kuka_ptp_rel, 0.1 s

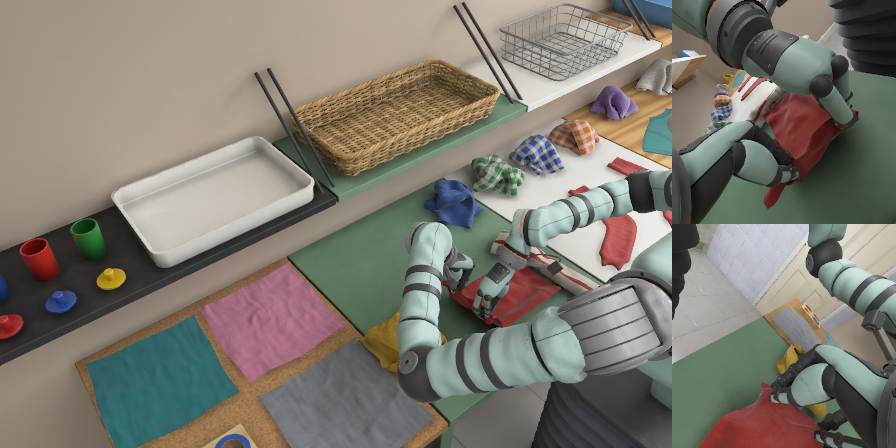R joints 57 26 -67 103 78 -62 6, 364 84 71, 1 6 -100, 1 100 6, 0, tips 11 33 106, 17 43 106, 4 44 106. L joints 42 35 -37 97 98 -90 -17, 451 86 71, 0 4 -100, 0 100 4, 0, tips 12 -31 105, 17 -43 106, 4 -42 105. Torso joints 237. Base. Camera -147 796 1028, 64 -42 -65, -58 -81 -4

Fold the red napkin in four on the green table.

R: PTP_REL {A1 -0.38, A2 2.09, A3 0.83, A4 2.10, A5 1.04, A6 0.34, A7 -0.22}
L: PTP_REL {A1 2.01, A2 -0.73, A3 -1.43, A4 0.16, A5 -0.63, A6 -1.09, A7 2.97}
